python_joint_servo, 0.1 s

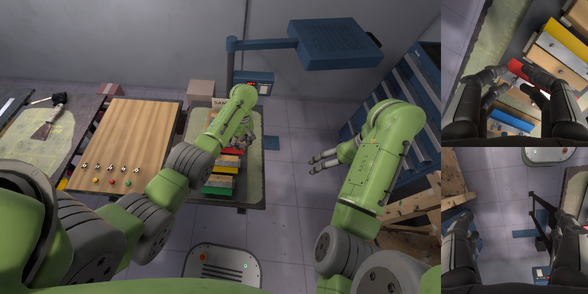R joints 18 -31 95 52 111 158 4, 434 -312 204, 0 0 -100, 0 100 0, 126, tips 18 -74 147, 18 74 147, -18 74 147, -18 -74 147. L joints -19 23 44 25 44 -117 3, 570 5 70, -9 -5 -99, -56 83 0, 19, tips 19 18 147, 18 -18 146, -18 -17 147, -18 18 146. Torso joints 752. Base. Camera 102 10 784, 52 9 -85, 17 -99 0
right.servo_j([0.312, -0.545, 1.660, 0.916, 1.943, 2.755, 0.062])
right.gripper.move(0.126)
right.move_thumb(0.018, -0.074, 0.147)
right.move_index(0.018, 0.074, 0.147)
right.move_middle(-0.018, 0.074, 0.147)
right.move_ring(-0.018, -0.074, 0.147)
left.servo_j([-0.337, 0.398, 0.764, 0.436, 0.765, -2.041, 0.054])
left.gripper.move(0.019)
left.move_thumb(0.019, 0.018, 0.147)
left.move_index(0.018, -0.018, 0.146)
left.move_middle(-0.018, -0.017, 0.147)
left.move_ring(-0.018, 0.018, 0.146)
torso.move(0.752)
base.move(0.000, 0.000, 0.000)

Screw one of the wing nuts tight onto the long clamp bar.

right.servo_j([0.312, -0.545, 1.662, 0.915, 1.943, 2.756, 0.061])
left.servo_j([-0.333, 0.372, 0.832, 0.379, 0.738, -1.952, 0.498])
left.gripper.move(0.020)
left.move_middle(-0.018, -0.018, 0.146)
